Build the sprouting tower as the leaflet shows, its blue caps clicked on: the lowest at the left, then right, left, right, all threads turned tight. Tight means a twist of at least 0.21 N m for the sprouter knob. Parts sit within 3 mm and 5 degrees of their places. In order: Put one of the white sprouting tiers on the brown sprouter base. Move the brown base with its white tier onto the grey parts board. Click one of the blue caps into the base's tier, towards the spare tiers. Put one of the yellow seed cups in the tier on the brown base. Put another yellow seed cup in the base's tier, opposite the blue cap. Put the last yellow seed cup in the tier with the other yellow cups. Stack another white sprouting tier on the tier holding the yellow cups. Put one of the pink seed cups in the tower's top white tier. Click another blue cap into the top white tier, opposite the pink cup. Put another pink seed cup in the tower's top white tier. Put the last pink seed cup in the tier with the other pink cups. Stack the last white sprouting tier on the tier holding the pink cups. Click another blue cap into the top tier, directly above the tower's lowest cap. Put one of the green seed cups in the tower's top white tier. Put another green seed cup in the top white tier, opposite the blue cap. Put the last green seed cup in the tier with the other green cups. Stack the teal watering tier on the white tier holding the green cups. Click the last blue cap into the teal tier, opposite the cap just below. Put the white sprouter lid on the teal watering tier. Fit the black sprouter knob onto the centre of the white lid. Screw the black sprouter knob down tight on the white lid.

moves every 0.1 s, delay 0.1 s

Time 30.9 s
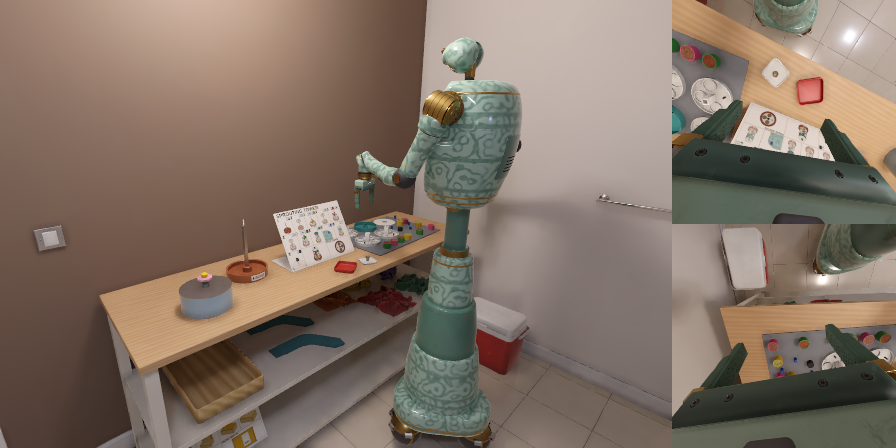C518 R674613768499600500439500421110e720544713 L535615680501600499439500421110e569568617

hold
L501504496499499499500
L506521484496497497500
L515548462491494494500
R500499499 L528575435485490490500
L543594405479486488500
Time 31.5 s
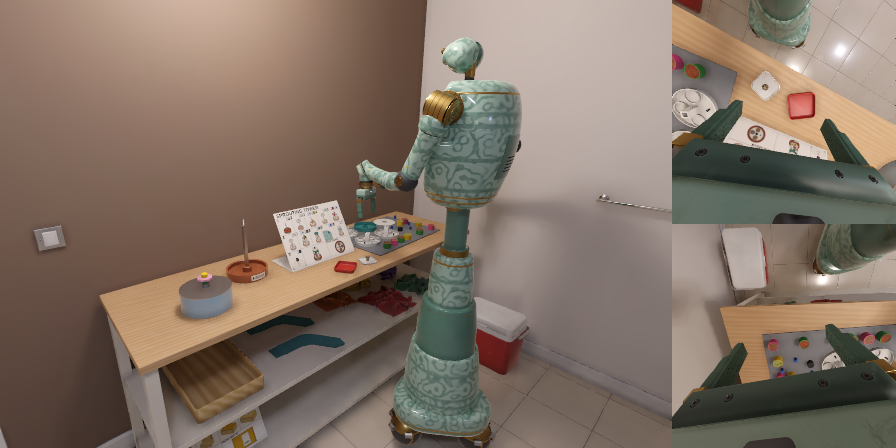C518 R674613769499600500439499421110e720544713 L539629669508599490444496417110e571570613

L558598378475485488500
L573591355472485488500
L583573341471486489500
L585550341472489491500
L578526354474492492500
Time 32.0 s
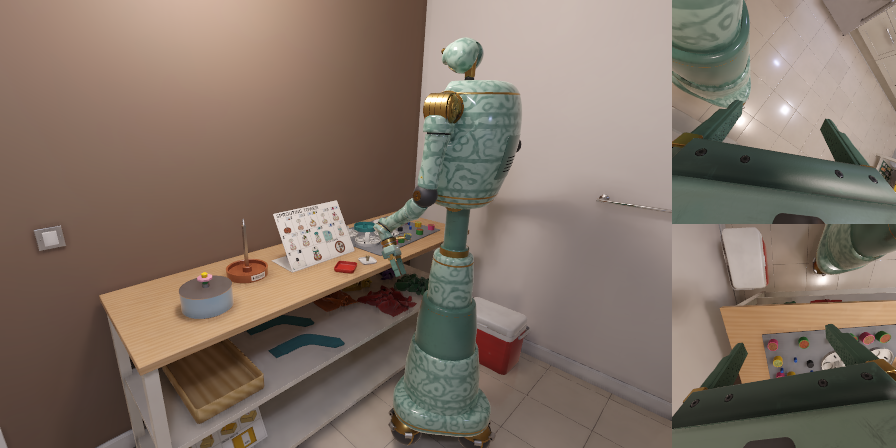C518 R674613768499600500439499421110e720544713 L580676588537576447464459416110e587578580

L565508379479495494500
L545499416485497496500
L523497458492499498500
L507498487
hold
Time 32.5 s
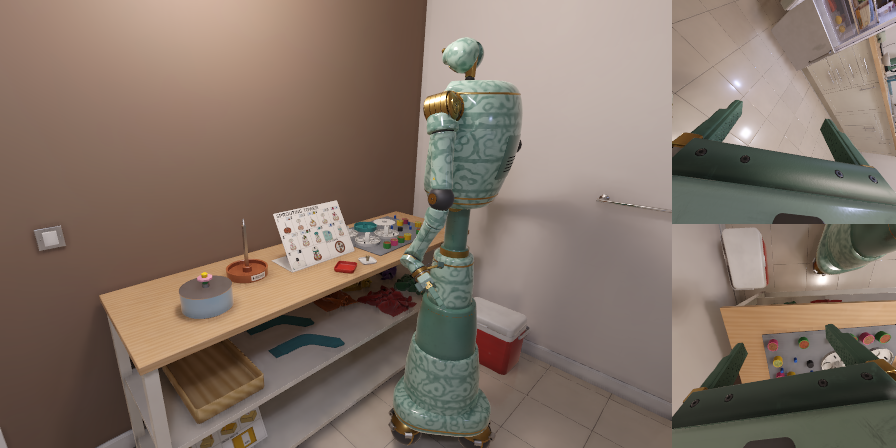C518 R674613768499600500439500421110e720544713 L601677549545559433465443426110e593577567

hold
hold
hold
hold
hold
L499499501
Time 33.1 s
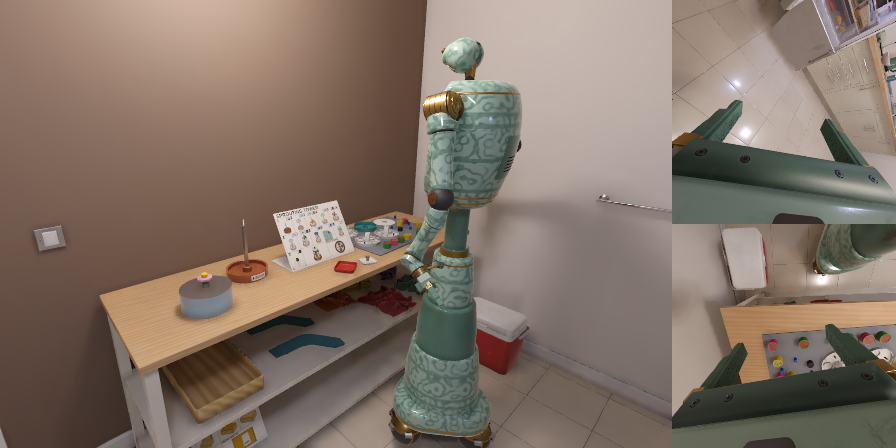C518 R674613768499600500439500421110e720544713 L600677549545559433465443426110e593577567

hold
L500500500
hold
hold
R498499500
R493499500500499501500
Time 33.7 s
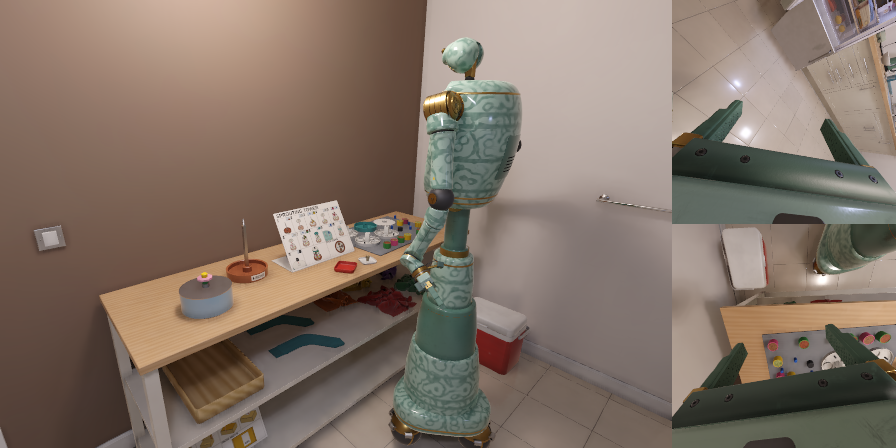C518 R674613768499600500439500421110e720544713 L600677549545559433465443426110e593577568

R485498500499498503500
R476496500499496504500
R467494500499494506500e488506510
R460492500498493507500e484508512
R453489499498492508500e482507515
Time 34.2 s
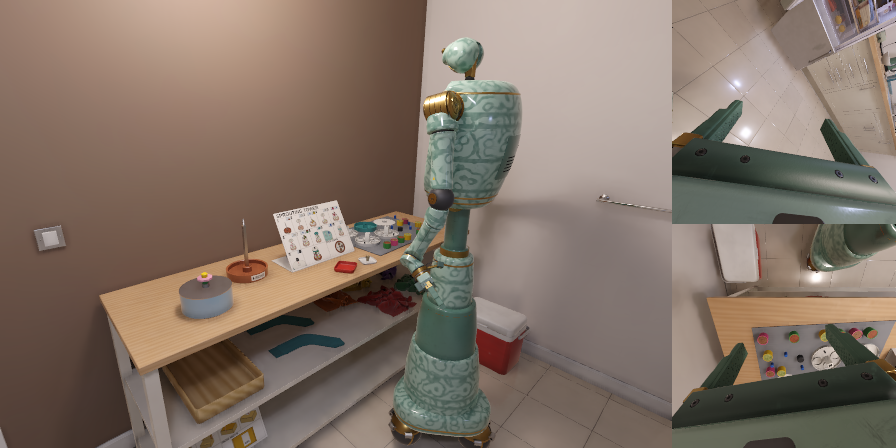C518 R664612768493600499444495417110e717545717 L600677550545559433465443426110e593577568

R448484499498491509500e480504518
R444480498498489510500
R442475497499487510500
R441470495499486510500
R442466493499486510500
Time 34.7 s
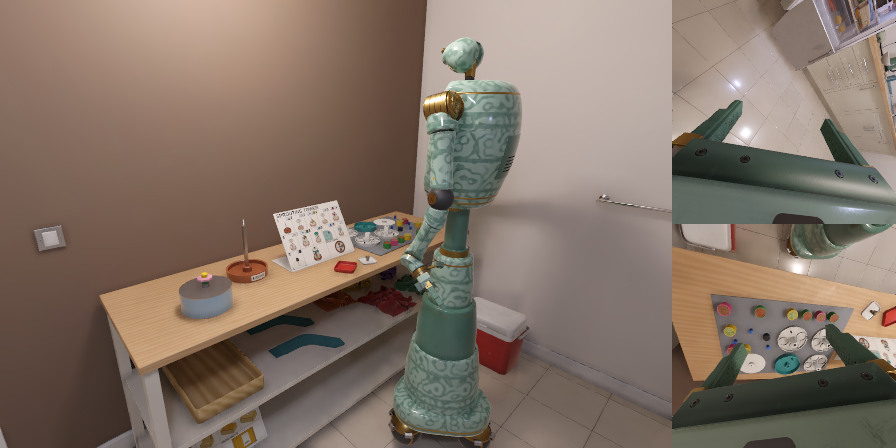C518 R633601767477597492464484408110e702547729 L600677550545559433465443426110e593577568

R444462493500485509500e472492525
R448458492501484508500e473487526
R453455491502484508500e474483525
R459454491502485507500e475480524
R464454491502485506500e477477522
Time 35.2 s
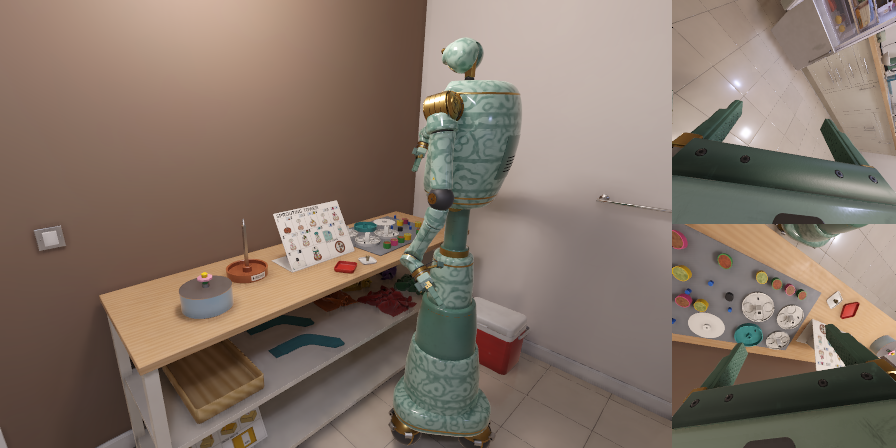C518 R606580763467593486494483402110e688540743 L600677550545559433465443426110e593577568

R470454491503485505500e479475521 Le504500501
R476455491504486504500e482473518
R483457492504488502500e485472516
R488459492504489502500e488471514
R492462493504490501500e490471512
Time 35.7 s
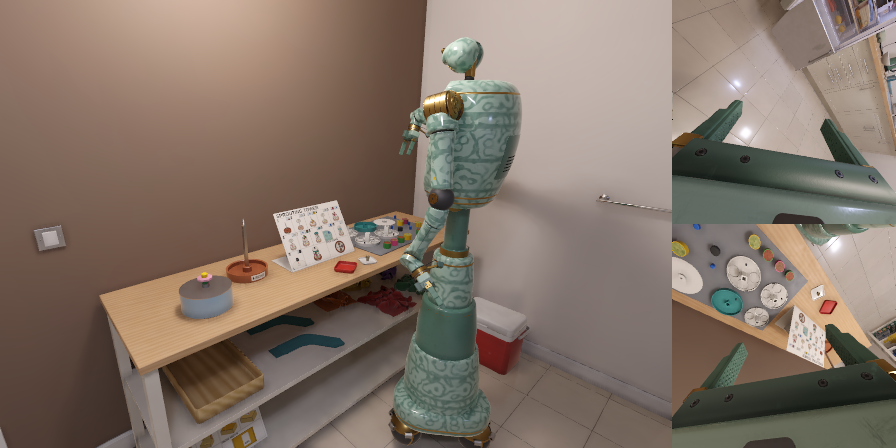C518 R593556759465592484519490402110e679525752 L600677550545559433465443426110e594577568

R495465494504491501500e493473509
R498467496503493500500e496474507
R500471496503494500500e499477505
R502475497503495500500e499479504
R503479497503495500500e501482503
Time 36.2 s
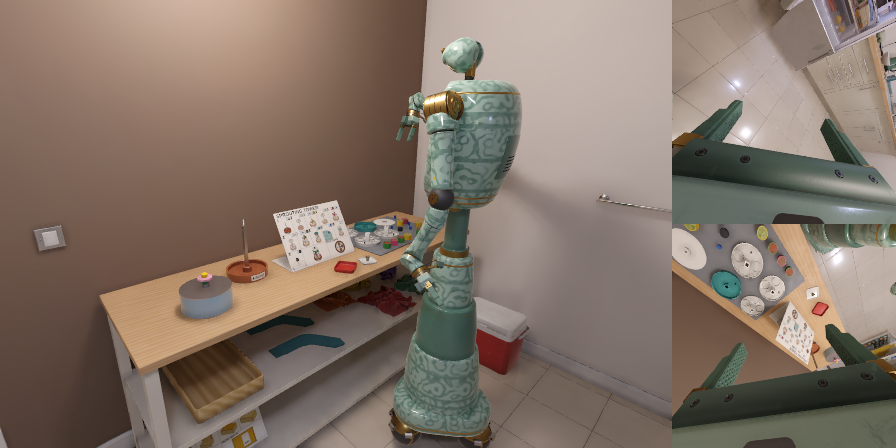C518 R591540756467593485532496405110e677514756 L600677549545559433465443426110e594577568

R503482498502496500500e501484502
R503485498501497500500e502488501
R503488499501498500500e500489501
R502492499
hold
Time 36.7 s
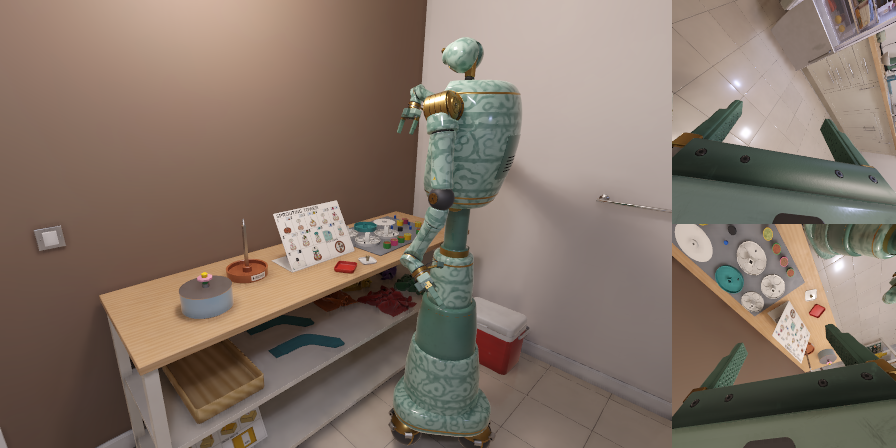C518 R593531755468594487538500408110e677506757 L600677550545559433465443426110e594577568

R500498499
hold
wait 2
R500500500 L500500500
R500503500 L500503500e501503501
R500507500e500506500 L500507500e502507501
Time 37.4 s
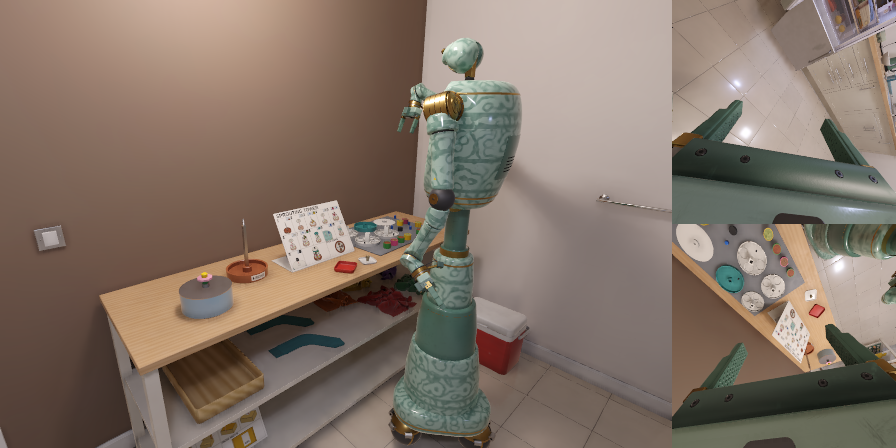C518 R593531755468594487538500408110e677506757 L600678550545559433465443426110e594577568

R500511500e500510500 L500511500e503512501
R500514500e500513500 L500515500e503515501
R501518500e500518500 L500518500e503519501
R501522500e500521500 L500522500e502521502
R500525499e500523500 L501525499e499523505
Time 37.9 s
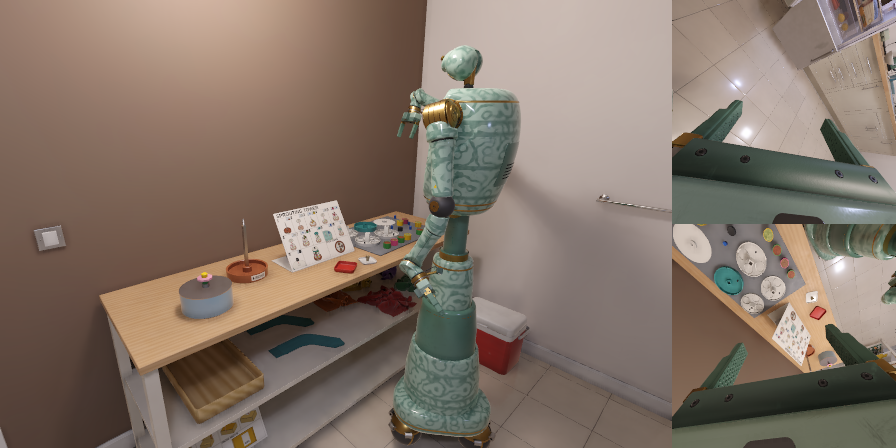C518 R593538755468594486538500408110e678512757 L600685550545559433465443426110e595584569

R500528499e501523500 L500528500e494524510
R500524500e500522500 L500525500e497522506
R500522501e500521500 L499522501e500521502
R500521500e499521500 L500521499e502521500
R501521500e499521500 L500522500e501521500
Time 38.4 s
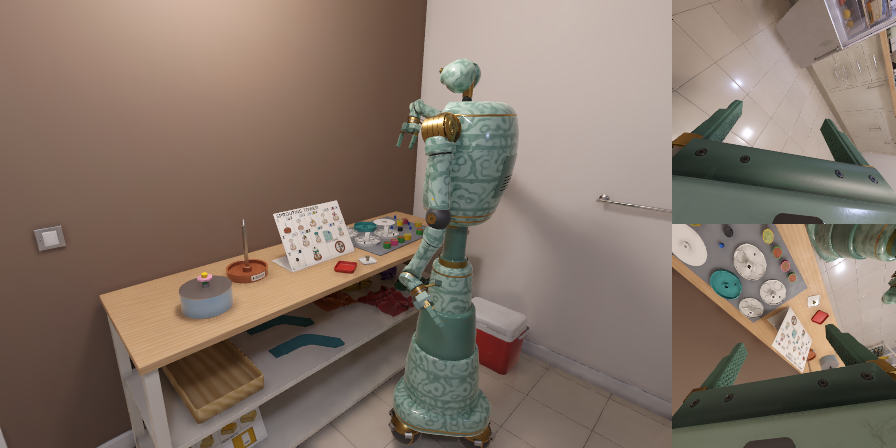C518 R593553755468594486538500408110e678526757 L600700550545559433465443426110e594598572

R500521499e499521500 L501522500e501522500
R500522500e499521500 L500522500e501522501
R500521500e499521500 L500520500e503521499
R501521500e499521500 L500521500e501521500
R501520500e499521501 L500521499e502521500
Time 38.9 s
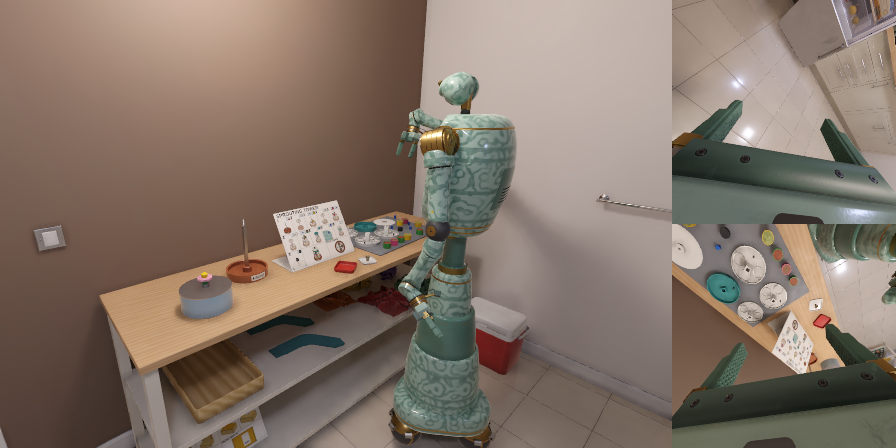C518 R593564755468594486538500408110e678536757 L600710550545559433465443426110e594608572

R500522500e499521501 L500522499e501522501
R500521500e499521501 L500521500e502522500
R500522500e499522501 L500522501e501522501
R500522500e499522501 L500522500e500522502
R500522499e499521501 L500521500e500521501
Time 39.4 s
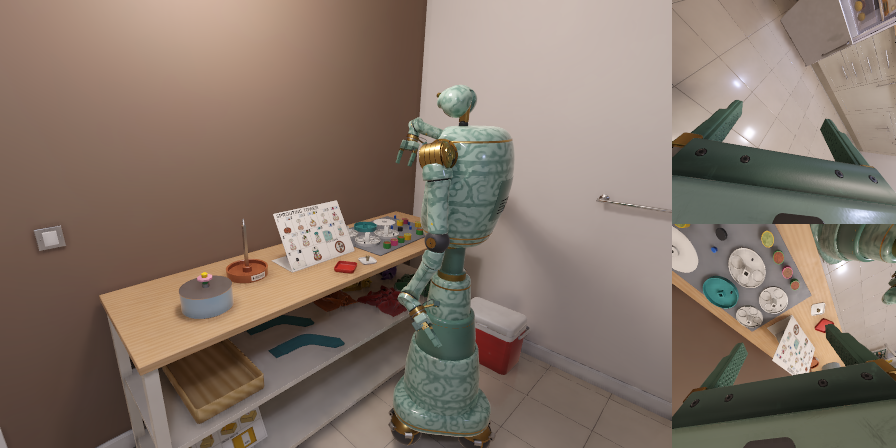C518 R593577755468594486538500408110e678550757 L600723549545559433465443426110e595622573

R500520499e499520501 L500520500e502520500
R500521500e499521501 L501521499e501521501
R500520500e499521501 L501520499e501521500
R500520500e499520501 L500520500e500520501
R500519500e499519501 L500520500e501520500
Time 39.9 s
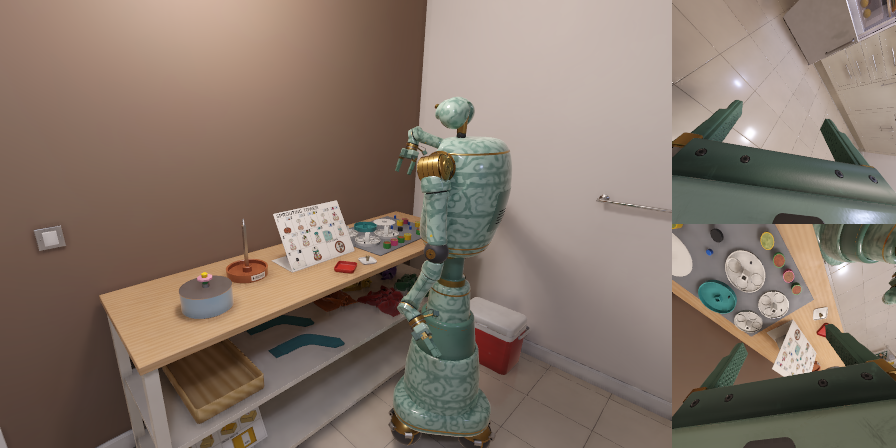C518 R593587755468594487538500408110e678559757 L600733549545559433465443426110e595631573

R500520500e499520501 L500520500e501521500
R500520499500500499500e499520501 L500520499e502521500
R500521500e499520501 L500521500e500521502
R500520500e500521501 L500520500e501521501
R500519500e500521501 L500519500e501520501
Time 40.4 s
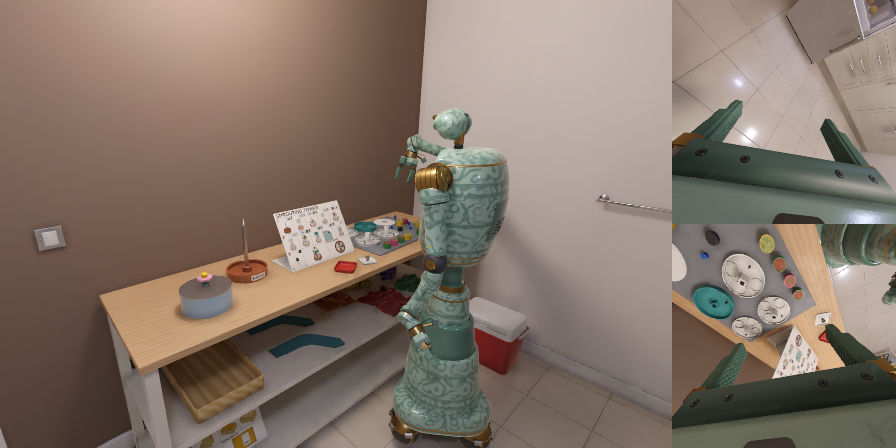C518 R593598755469594487538499408110e678569758 L600744549545559433465443426110e595642574

R501519499e501520501 L500519500e501520501
R500520499e501520501 L500521501e500520502
R500521500e501521501 L500521500e500521502
R500519500e500520502 L500520500e502520501
R500516500e500519502 L499516500e507519498
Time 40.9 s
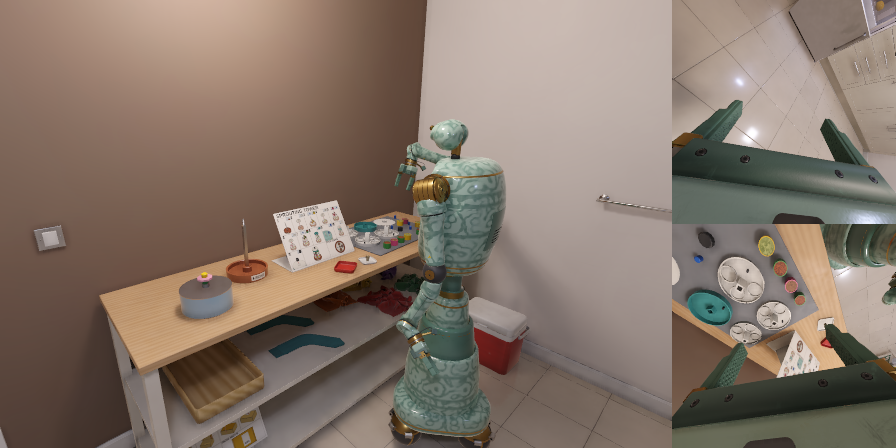C518 R593609755469594487538499408110e678582759 L600756550545559433465443426110e596655575

R500512499e499517502 L500512500e510516497
R500507499e500512501 L500509500e506511500
R501504500 L500505500e502505502
R501501500
hold
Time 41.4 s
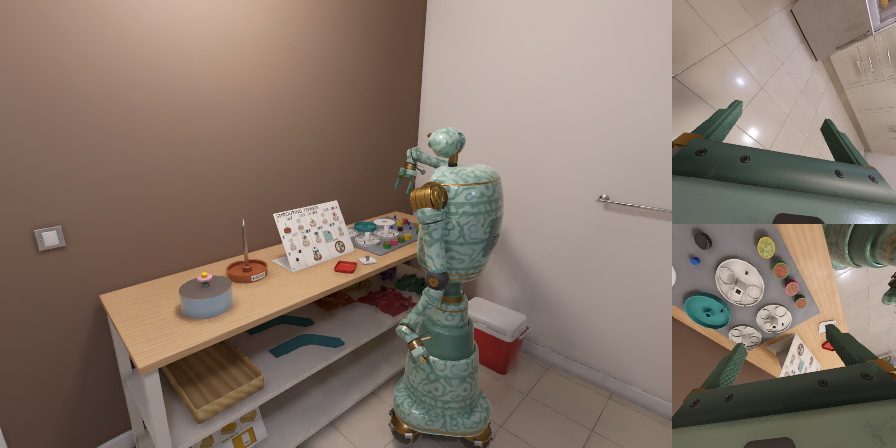C518 R593613755469594487538499408110e678587760 L600760550545559433465443426110e599660574

hold
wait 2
B501499499
hold
R500501500500500501500 B502498497
B503498496
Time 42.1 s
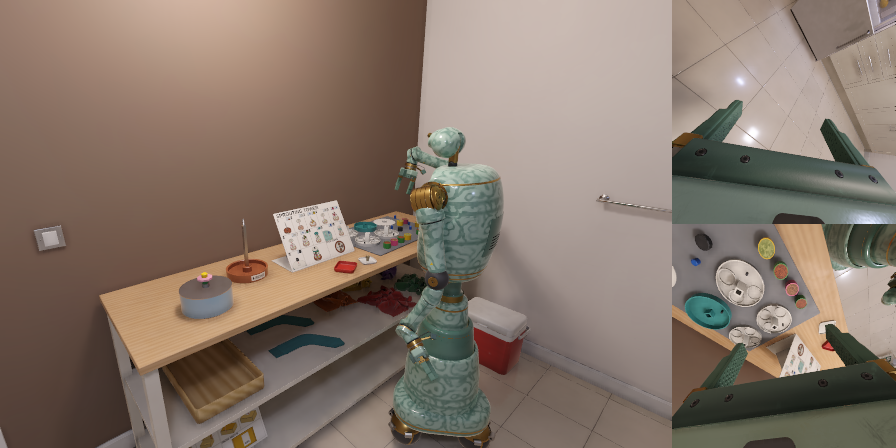C518 R593613756469594487538499408110e678587760 L600760550545559433465443426110e598660575

R500500500 B504497495
B505497495
B506496495
B506496494
B506495493
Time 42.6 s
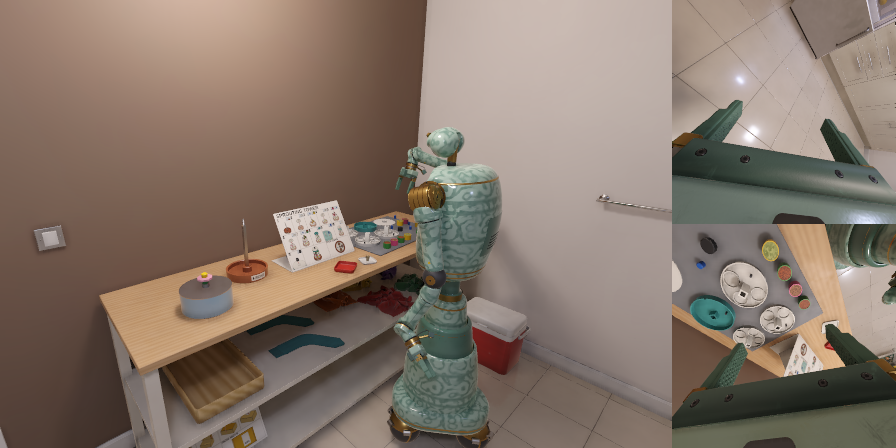C518 R595613759468594487536500407110e680587762 L597760554543559432463443427110e596660579

B507495492
B508495491
B508494491
B508494491
B509494491
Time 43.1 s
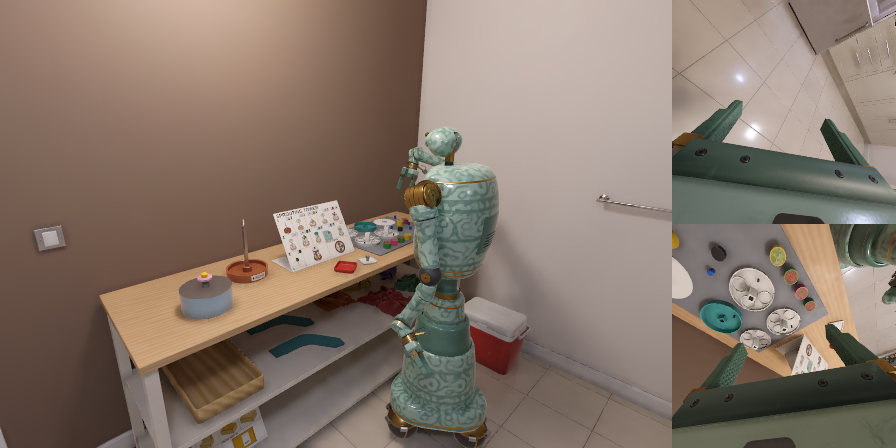C518 R597613765467594488533500406110e683587765 L594760559541559431461443428110e593660585

B509494490
B509493490
B509493490
B509494491
B508494491
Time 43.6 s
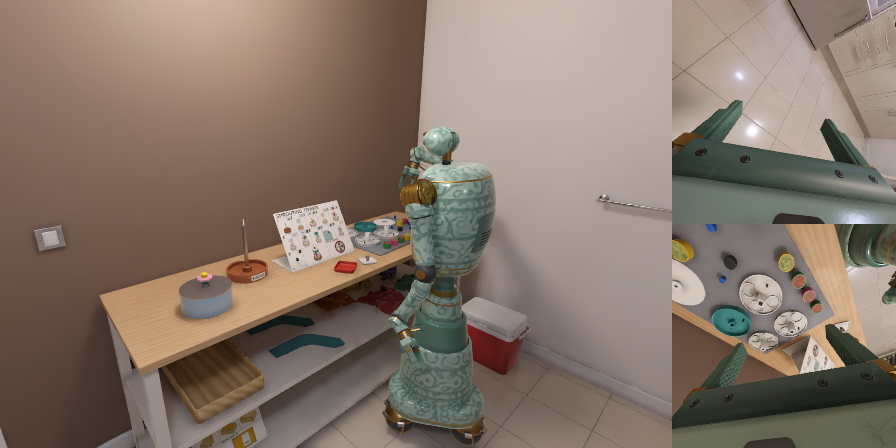C518 R601613772467594489530500405110e686587769 L590760567539559429458443429110e590660592

B508494491
B508494491
B508494491
B508494491
B507495492
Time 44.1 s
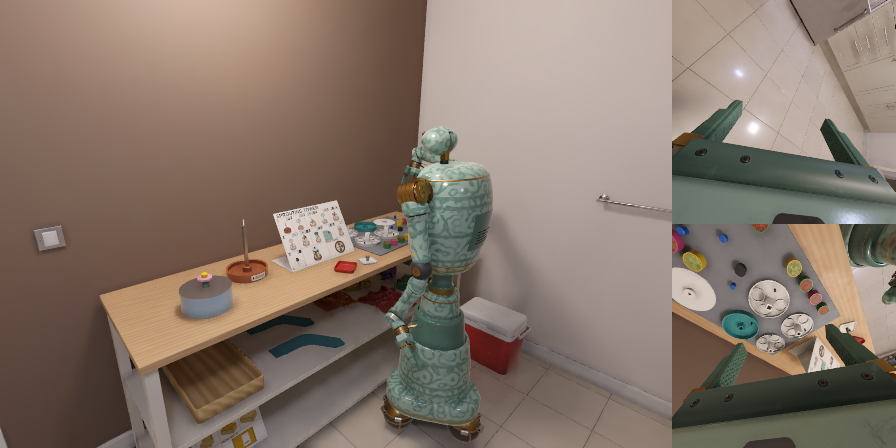C518 R604613778467594491527500404110e689587772 L586760573536559428456443431110e587660598

B506495493
B506496494
B506496494
B505497495
B503497496
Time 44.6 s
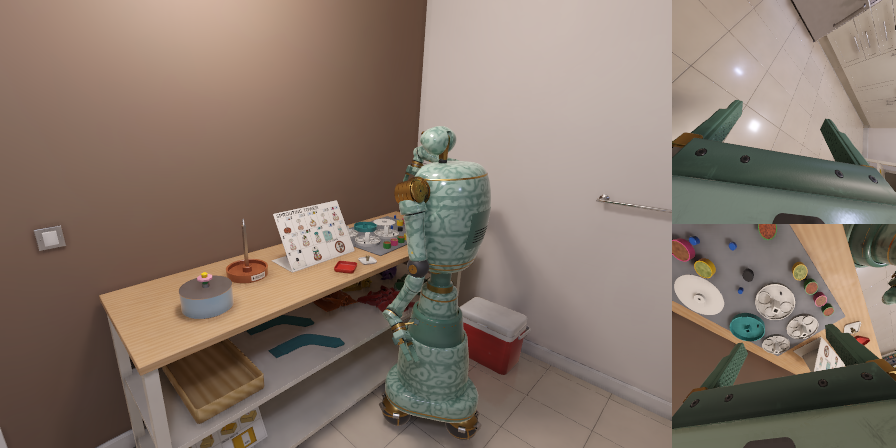C518 R607613783466594491524500403110e691587774 L584760578534559427454443432110e585660603

B503498497
B502498497
hold
hold
hold
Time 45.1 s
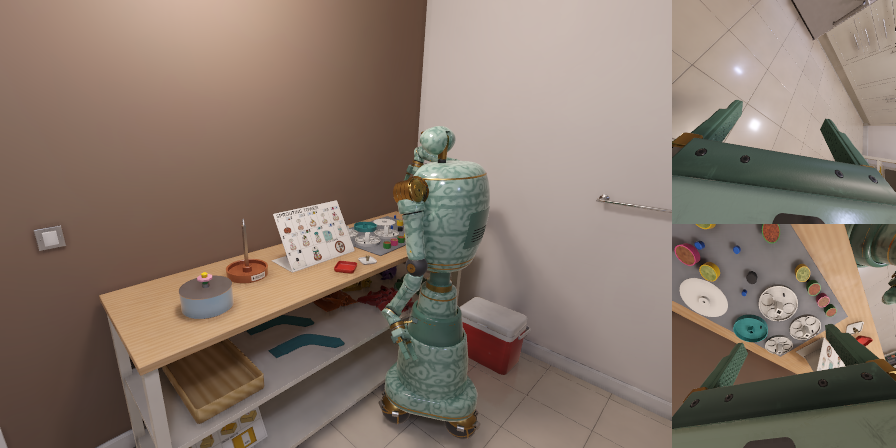C518 R608613784466594492523500403110e692587775 L583760580534559427454443432110e585660605

hold
hold
hold
hold
hold
hold
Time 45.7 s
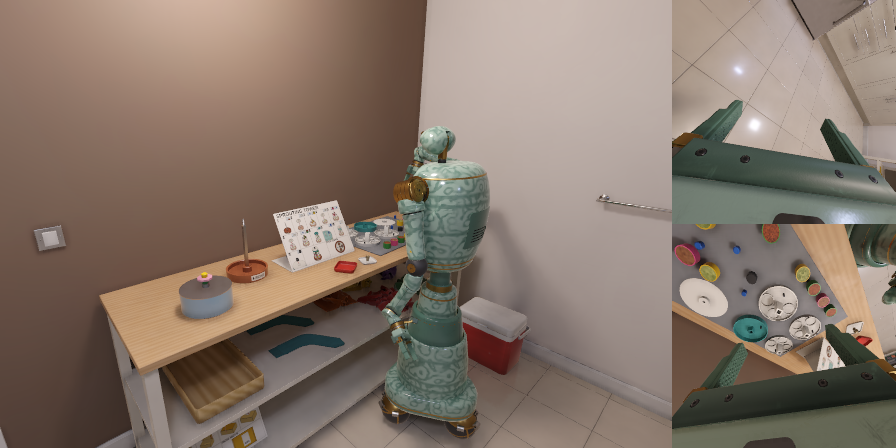C518 R608613784466594492523500403110e692587775 L583760580534559427454443432110e585660605

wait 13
R496502499500496502460
R492506499499492504460
R486513499498488505460
R481521498497485507469
R476531497496482508500
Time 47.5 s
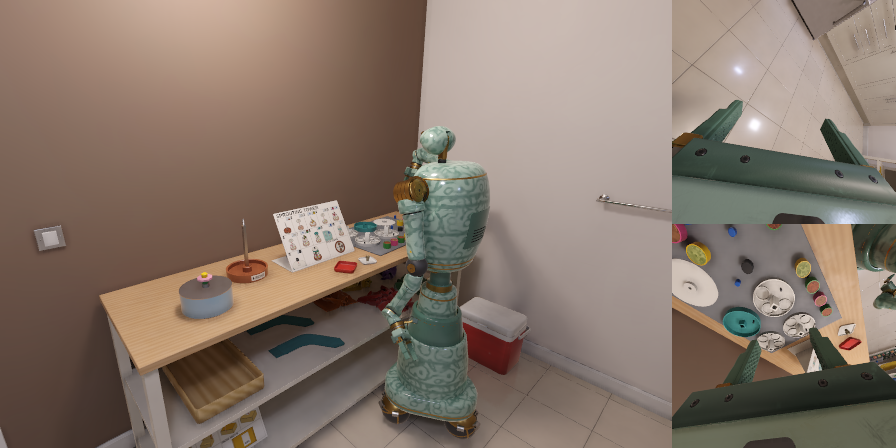C518 R602619784462591483539500408046e690592776 L583760580534559427454443432110e585660605

R474538497495480509500
R473543497495480509500
R474544497495482508500
R475545496494483507500
R476545496494483506500
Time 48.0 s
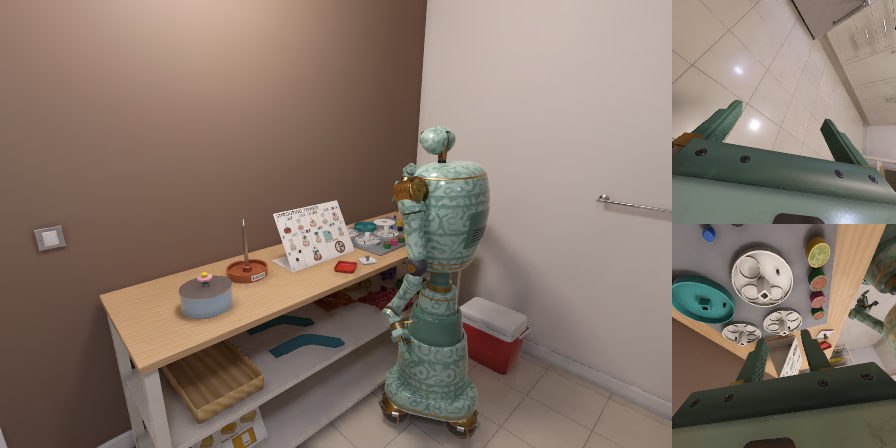C518 R590638783458583463566500425046e680603776 L583760580534559427454443432110e585660605

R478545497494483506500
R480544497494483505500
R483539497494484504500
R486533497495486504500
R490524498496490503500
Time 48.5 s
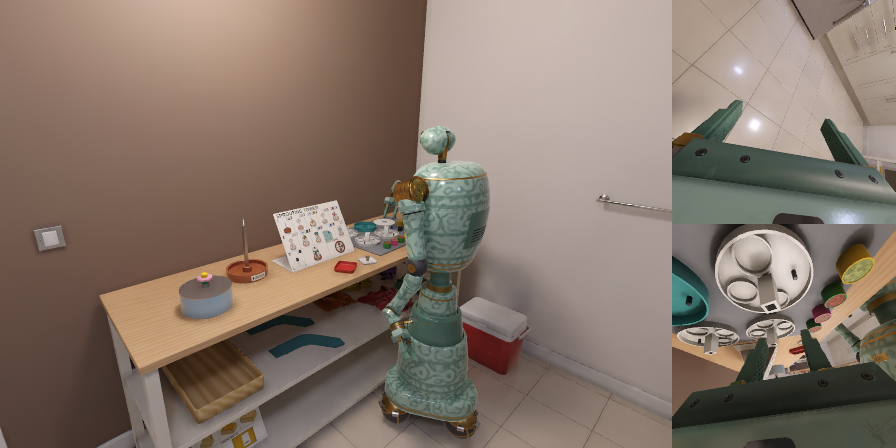C518 R579661781466573441586499449046e660617774 L583760580534559427454443432110e585660605

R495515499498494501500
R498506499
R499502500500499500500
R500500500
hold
